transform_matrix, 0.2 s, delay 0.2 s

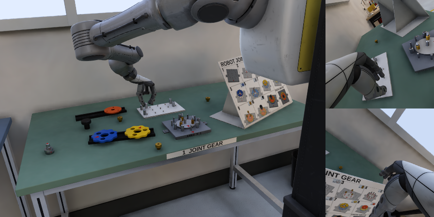R 559 -358 354, 0 0 -100, 100 0 0, 104, tips 9 -10 133, 25 112 135, 7 113 135, -11 113 131. L 675 234 80, -1 -1 -100, -31 95 -1, 23, tips 15 -31 134, 25 -70 136, 7 -70 135, -11 -43 71. Base. Camera -458 552 514, 88 -30 -37, -35 -94 -5
right matrix: 0.000 1.000 -0.001 0.559 1.000 0.000 -0.001 -0.358 -0.001 -0.001 -1.000 0.354; gripper: 0.104; thumb: 0.009 -0.010 0.133; index: 0.025 0.112 0.135; middle: 0.007 0.113 0.135; ring: -0.011 0.113 0.131
left matrix: -0.951 -0.307 -0.014 0.675 -0.307 0.952 -0.010 0.234 0.016 -0.005 -1.000 0.080; gripper: 0.023; thumb: 0.015 -0.031 0.134; index: 0.025 -0.070 0.136; middle: 0.007 -0.070 0.135; ring: -0.011 -0.043 0.071
base: 0.000 0.000 0.000

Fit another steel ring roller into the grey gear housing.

right matrix: 0.000 1.000 -0.001 0.560 1.000 0.000 0.000 -0.359 0.000 -0.001 -1.000 0.353
left matrix: -0.925 -0.381 0.001 0.702 -0.381 0.925 0.001 0.244 -0.001 0.001 -1.000 0.061; ring: -0.011 -0.044 0.071
